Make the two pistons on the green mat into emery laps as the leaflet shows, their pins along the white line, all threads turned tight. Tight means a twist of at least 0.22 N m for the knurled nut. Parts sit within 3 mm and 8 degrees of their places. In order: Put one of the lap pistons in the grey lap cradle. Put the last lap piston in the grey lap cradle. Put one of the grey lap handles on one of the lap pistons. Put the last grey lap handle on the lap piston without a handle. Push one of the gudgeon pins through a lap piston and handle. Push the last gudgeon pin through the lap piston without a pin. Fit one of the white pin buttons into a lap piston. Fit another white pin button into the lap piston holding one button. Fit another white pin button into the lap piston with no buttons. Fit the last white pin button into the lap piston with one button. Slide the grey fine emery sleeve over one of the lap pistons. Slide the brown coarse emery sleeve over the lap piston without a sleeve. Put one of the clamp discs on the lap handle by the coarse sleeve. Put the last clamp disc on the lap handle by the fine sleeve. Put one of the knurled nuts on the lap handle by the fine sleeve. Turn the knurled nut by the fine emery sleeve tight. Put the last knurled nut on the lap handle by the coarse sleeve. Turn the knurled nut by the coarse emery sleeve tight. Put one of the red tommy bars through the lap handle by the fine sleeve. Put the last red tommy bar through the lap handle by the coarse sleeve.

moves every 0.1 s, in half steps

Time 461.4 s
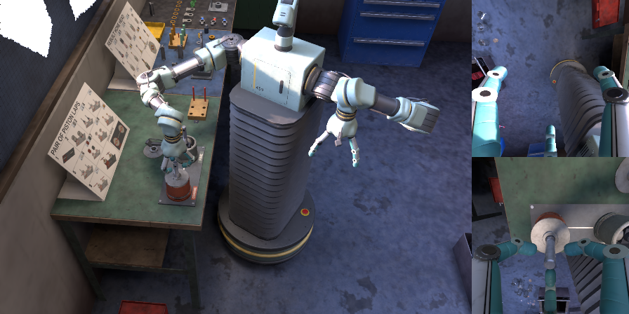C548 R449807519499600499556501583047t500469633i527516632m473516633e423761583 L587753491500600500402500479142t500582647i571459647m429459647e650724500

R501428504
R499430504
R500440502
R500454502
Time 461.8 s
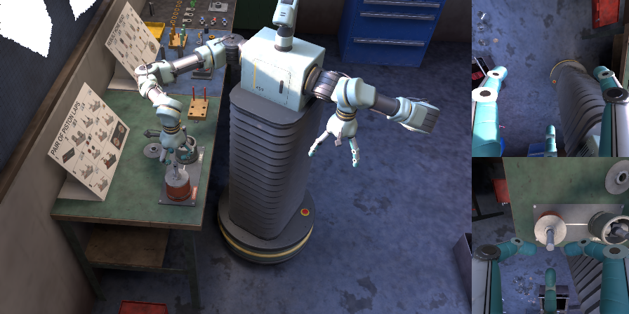C548 R449797519499600499556501583047t500469633i527516632m473516633e422752583 L587753491500600500402500479142t500582647i571459647m429459647e650724500

R499472504
R499484504
hold
hold
hold
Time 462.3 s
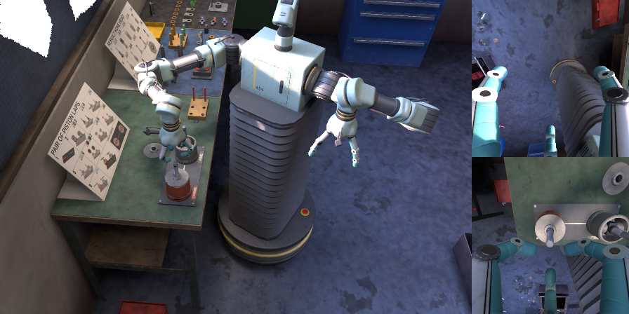C548 R449794519499600499556501583047t500469633i527516632m473516633e422749583 L587753491500600500402500479142t500582647i571459647m429459647e650724500

B500501499
B502505495
B506512489
R502498498 B510520481
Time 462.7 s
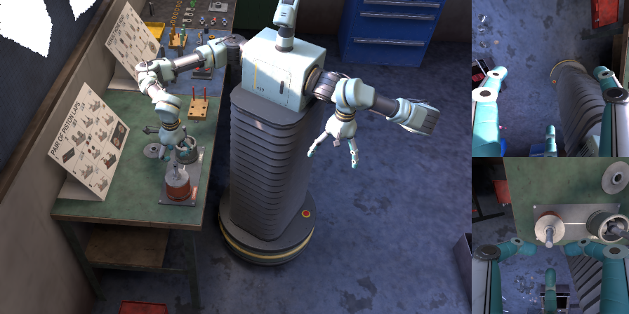C548 R448794519499600499558502582047t500469633i527516632m473516633e423749583 L586753488500600500402500481142t500582647i571459647m429459647e650724496

B514528474
B517535467
B521542461
B524547455
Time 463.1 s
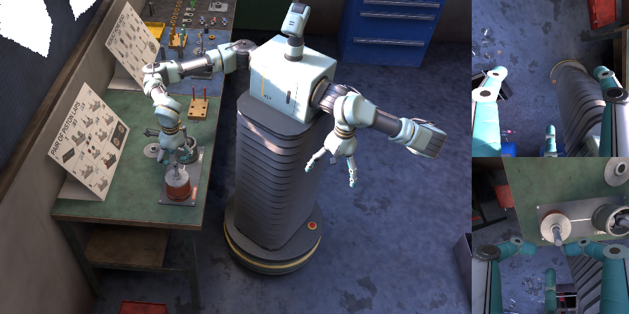C548 R449794515499600499565501576047t500469633i527516632m473516633e429750580 L583753471500600500401500490142t500582647i571459647m429459647e647724473

B527552451
B529555447
B531559444
B532561441
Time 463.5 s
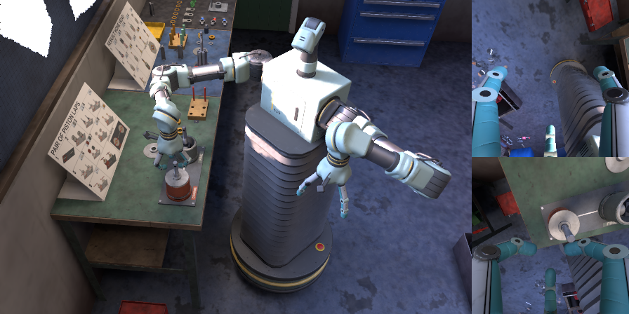C548 R448794507499600499577501563047t500469633i527516632m473516633e439750577 L572753441500600500400500508142t500582647i571459647m429459647e637724436

B533562440
B533563440
B533562441
B532560442
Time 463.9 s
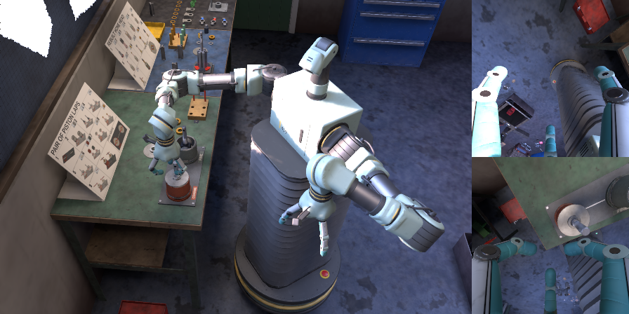C548 R446794500498600500588501548047t500469633i527516632m473516633e449749570 L556753412500600500403500526142t500582647i571459647m429459647e619724397

B530558444
B528555448
B526550452
B523545457
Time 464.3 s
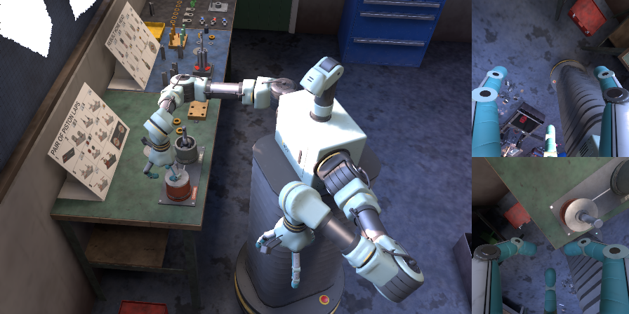C548 R443794495499600500594501534047t500469633i527516632m473516633e457749564 L539753391500600500408500540142t500582647i571459647m429459647e597723365

B520540463
B516533469
B513526475
B509518482
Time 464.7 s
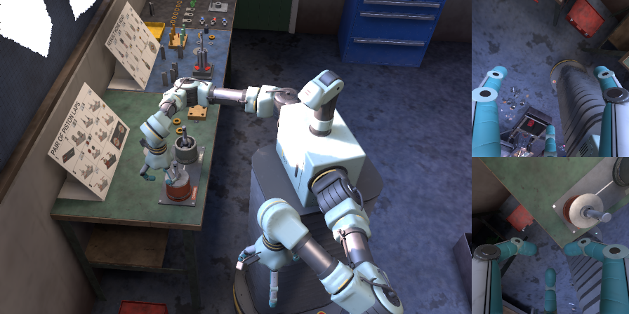C548 R441794492499600500597501526047t500469633i527516632m473516633e462749559 L527753380500600500412500548142t500582647i571459647m429459647e582723347

B505510490
hold
hold
hold
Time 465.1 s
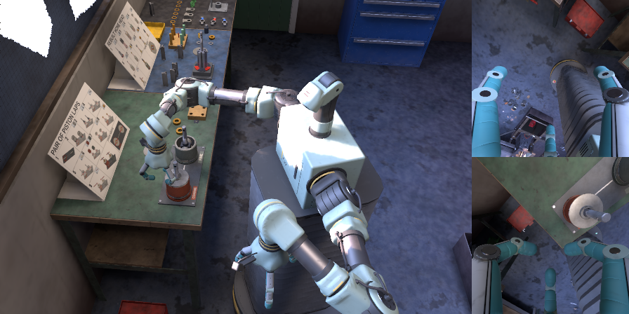C548 R441794492499600500597501525047t500469633i527516632m473516633e463749558 L526753380500600500413500549142t500582647i571459647m429459647e579723344

hold
hold
hold
hold
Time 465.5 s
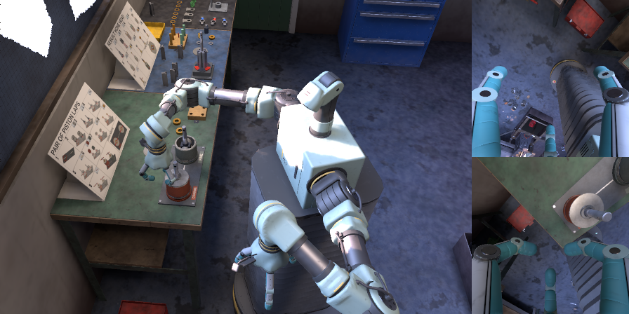C548 R440794491499600500597501525047t500469633i527516632m473516633e462749557 L526753379500600500413500549142t500582647i571459647m429459647e579724344

hold
hold
R497506522500504500500
R489518543500508500500
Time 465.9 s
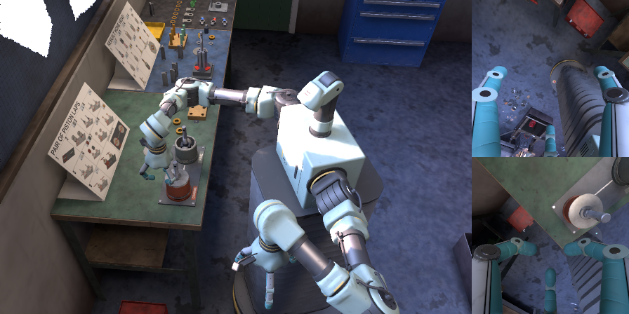C548 R440795493499600500597501524047t500469633i527516632m473516633e463749558 L526753379500600500413500549142t500582647i571459647m429459647e579724344

R479536579500520500500
R471550610498532500500
R464560633498548500500
R462566643498564500500
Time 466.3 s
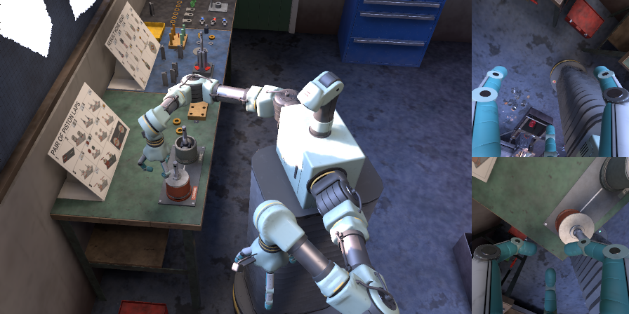C548 R435803510499600500600501505047t500469633i527516632m473516633e467755570 L526753379500600500413500549142t500582647i571459647m429459647e579724344

R460566645500582500500
R460566643500598500500 L502498500
R460566643500610500500
R462566645500616500500
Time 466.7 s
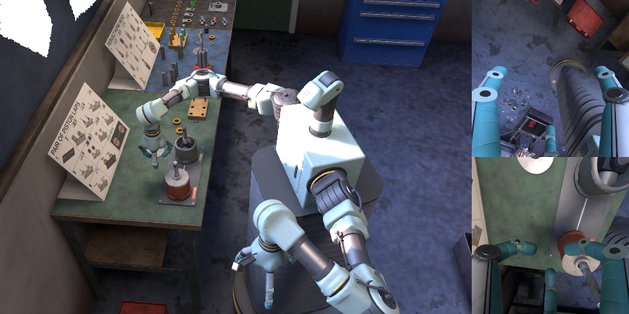C548 R428815534500600500587500451047t500469633i527516632m473516633e474759585 L526753379500600500413500549142t500582647i571459647m429459647e579724344

R462566645500614500500
R462566645500608500500
R460568645500594500500
R460570641500578500500
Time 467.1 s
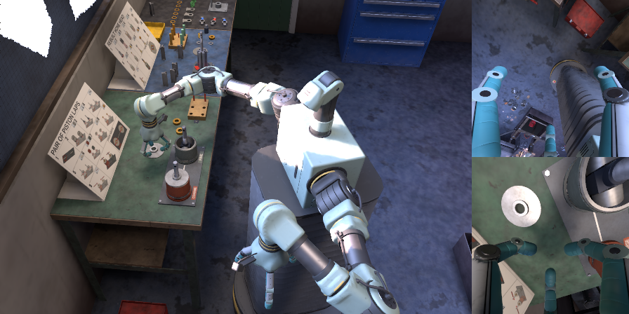C548 R421826557500600500544499410047t500469633i527516632m473516633e481762594 L526753379500600500413500549142t500582647i571459647m429459647e579724344

R465570630500560500500
R470568614502544502500
R481560584502528502500
R489548553502516502500
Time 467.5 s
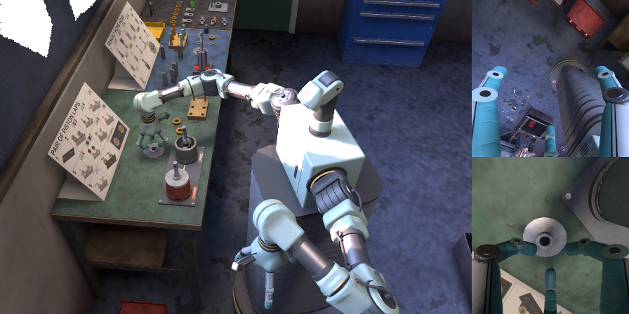C548 R416838575500600500521499402046t500469633i527516632m473516633e483767595 L525753379500600500413500549142t500582647i571459647m429459647e579724344

R495530525
hold
hold
hold
hold
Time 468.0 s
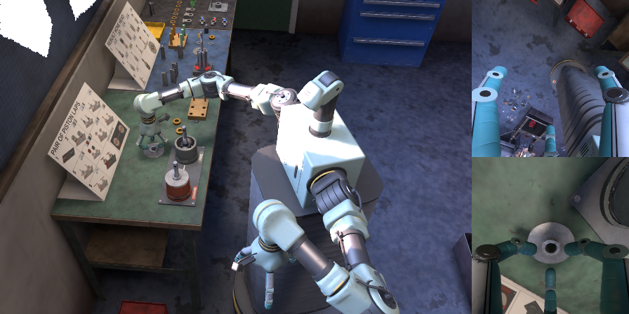C548 R415841577500600500519500402046t500469633i527516632m473516633e483769594 L526753379500600500413500549142t500582647i571459647m429459647e579724344

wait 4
R502496498
hold
hold
R502496498
hold
hold
hold
R502508498500502500500
R501518496
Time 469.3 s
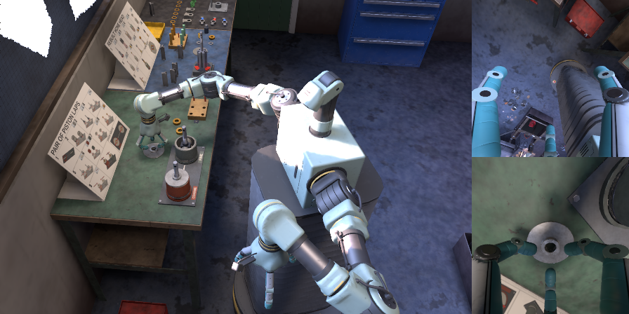C548 R415841577500600500519500402046t500469633i527516632m473516633e483769594 L526753379500600500413500549142t500582647i571459647m429459647e579724344

R501532496
R500538498
R502536498
R502526500
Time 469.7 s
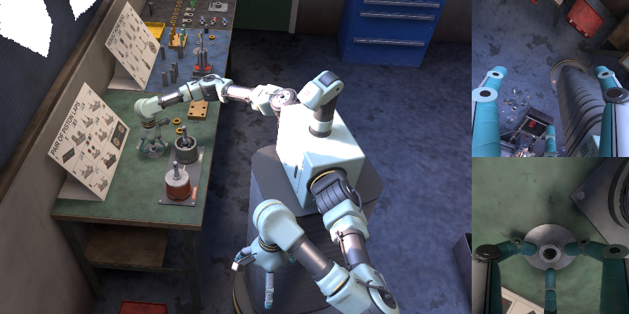C548 R415847576500600500518500402046t500469633i527516632m473516633e482772592 L525753379500600500413500549142t500582647i571459647m429459647e579724344

R502514500
hold
hold
Ri498499499m503498499
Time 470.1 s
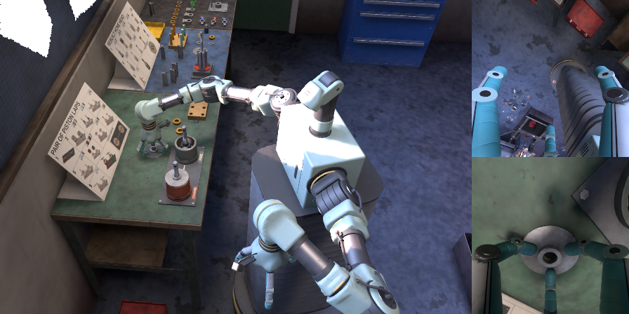C548 R415849576500600500518500402046t500469633i527516632m473516632e482773592 L526753379500600500413500549142t500582647i571459647m429459647e579724344

Rt500503499i494497498m506496497
Rt500506498i491495496m509494496
Rt500499500i502501501m497501501
hold
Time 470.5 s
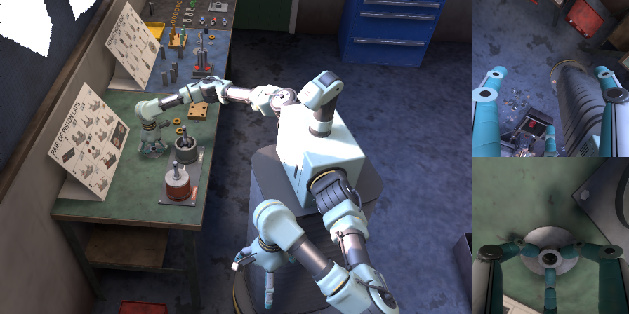C548 R415849577500600500518500402035t500473631i522513630m479512630e482773592 L525753379500600500413500549142t500582647i571459647m429459647e579724344

Rt500495502i506503503
Rt500496502
Rm498502501
Rm499501501
R504500503t500504500i496498500m504498500
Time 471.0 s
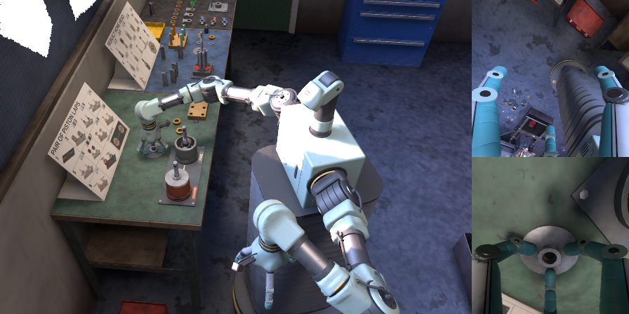C548 R415849576500600500518500402046t500468633i526515632m473515632e482773592 L526753379500600500413500549142t500582647i571459647m429459647e579724344

R503500505
R505500505m504498500
Rt500505500i496498500m504498500
Rt500505500m504498500
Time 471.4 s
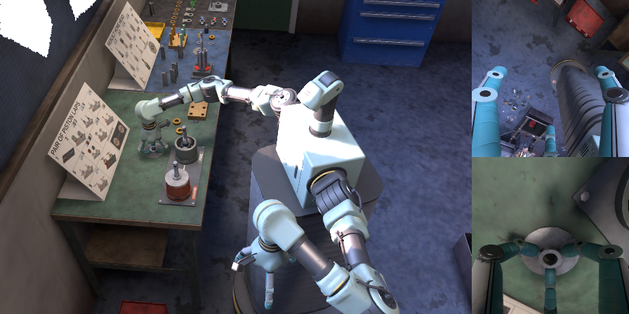C548 R415849577500600500518500402036t500473632i522513632m478513632e483773592 L526753379500600500413500549142t500582647i571459647m429459647e579724344

Ri496498500
Rt500498500i500500501m500500501
Rt500501499i497498498m504498498
Rt500505497i493496495m508495495
Rt500507497i490494494m511494494
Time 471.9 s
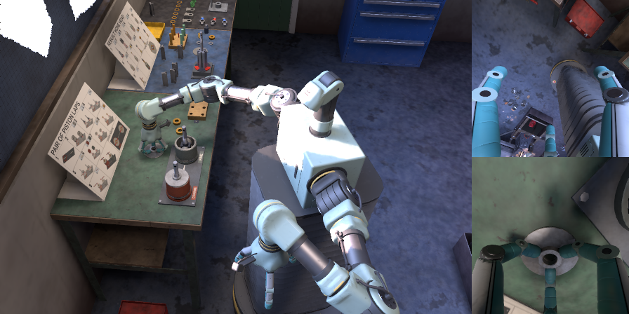C548 R416849577500600500518500402031t500476632i520512631m480512632e483773592 L526753379500600500413500549142t500582647i571459647m429459647e579724344

Rt500506497
Rm509495495
R502496500
R502482500
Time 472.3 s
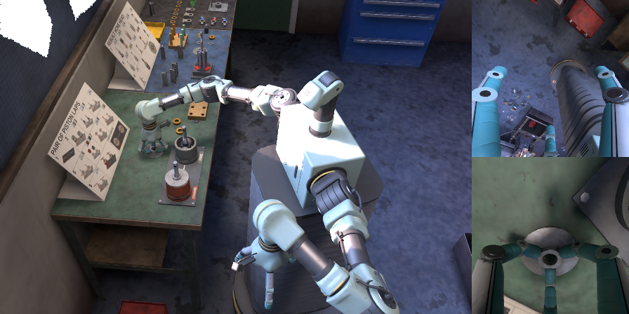C548 R416849577500600500518500402030t500476631i520511631m480511631e483773592 L526753379500600500413500549142t500582647i571459647m429459647e579724344

R502464500
R502432500500496500500
R504402499500494500500
R509376496500486500500
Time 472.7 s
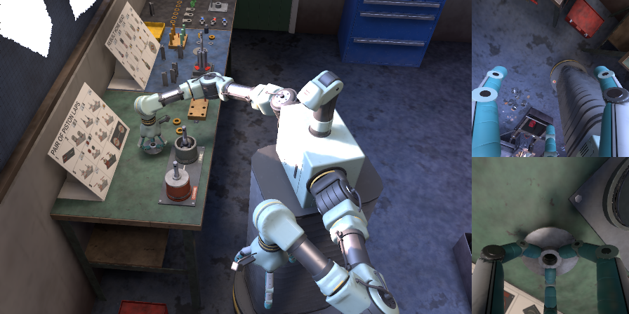C548 R416841577500600500519500402030t500476632i520511631m480511631e483769594 L525753379500600500413500549142t500582647i571459647m429459647e579724344

R516360493500480500500
R526354485500470500500
R537356477500462500500
R556366467500456498500
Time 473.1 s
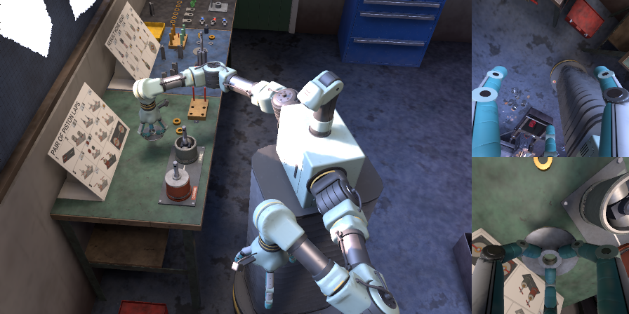C548 R419818575499600500533500406030t500476632i520511631m480511631e486759600 L526753379500600500413500549142t500582647i571459647m429459647e579724344

R575380454500452498500
R596404442500454498500
R610430433500460498500
R614454432500468498500
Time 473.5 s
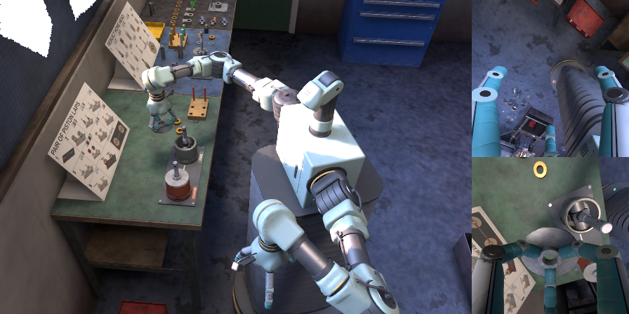C548 R432801566499600501556501417030t500476632i520511631m480511631e491752606 L525753379500600500413500549142t500582647i571459647m429459647e579724344

R608474435500478498500
R584494450500486498500
R558508465498492498500
R533512480
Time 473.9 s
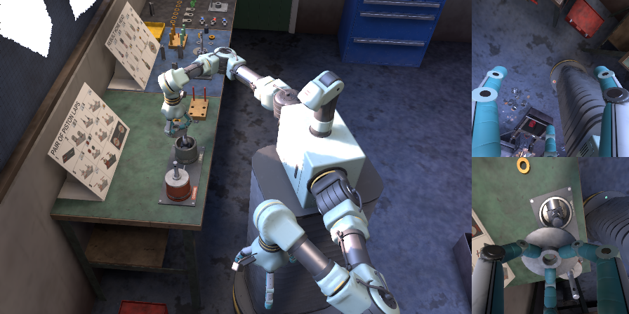C548 R447798558499600501564501424030t500476632i520511631m480511631e494750609 L526753379500600500413500549142t500582647i571459647m429459647e579724344

hold
hold
hold
Rt500506497i490496496
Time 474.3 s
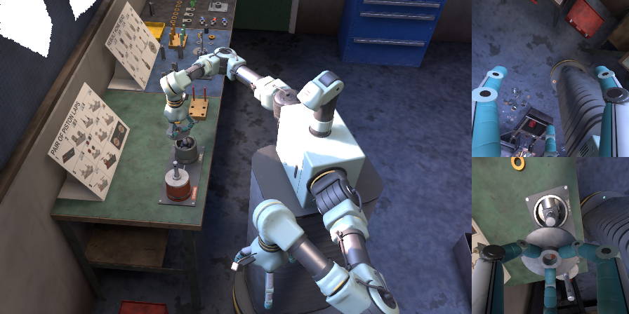C548 R449800556500600500565500424030t500476632i520511631m480511631e494750609 L525753379500600500413500549142t500582647i571459647m429459647e579724344

hold
hold
R504498509
R508498520
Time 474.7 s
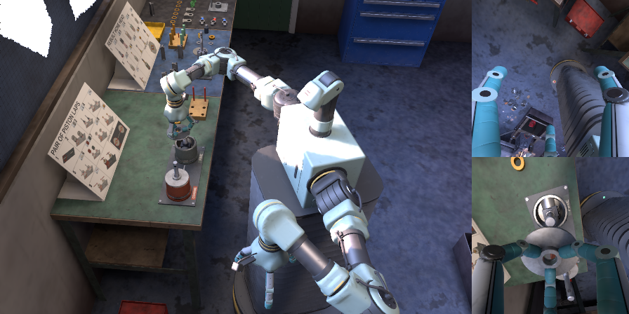C548 R449800557500600500565500424030t500476632i519511632m480511631e495750609 L525753379500600500413500549142t500582647i571459647m429459647e579724344

R515498534
R520498543502500502500
R522498550
R522502552
